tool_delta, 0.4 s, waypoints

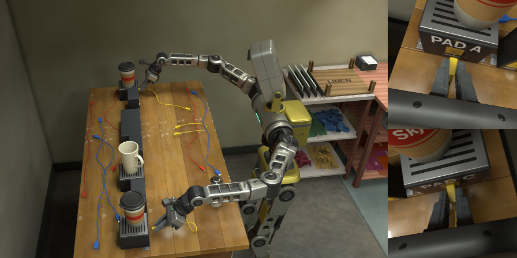R -290 1268 2006, -57 82 -8, -14 0 99, 11. L -137 1267 1023, -70 71 -10, -14 0 99, 11. Base. Camera 2411, 0 61 79, 100 0 0

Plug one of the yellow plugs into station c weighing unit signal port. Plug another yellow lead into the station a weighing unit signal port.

R510500510499503500489 L509501514500500500489 B500500500
